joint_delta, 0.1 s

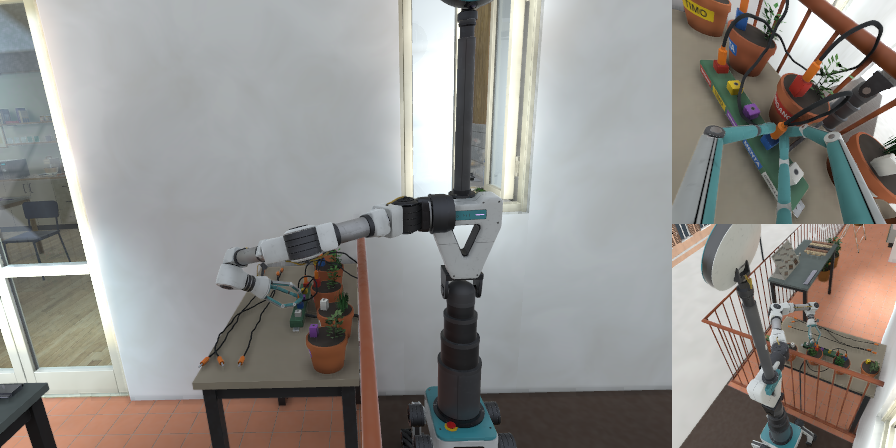R joints 92 53 109 78 32 97 23, -33 -605 77, -43 75 -51, 85 52 5, 6, tips 0 -20 197, 3 2 199, -3 2 199. Torso joints 336. Base. Camera 1339 -369 746, -96 -6 -27, -4 100 -6

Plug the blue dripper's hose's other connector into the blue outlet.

R498502505498502498502560t500537484i451471463m548472464 B500500500
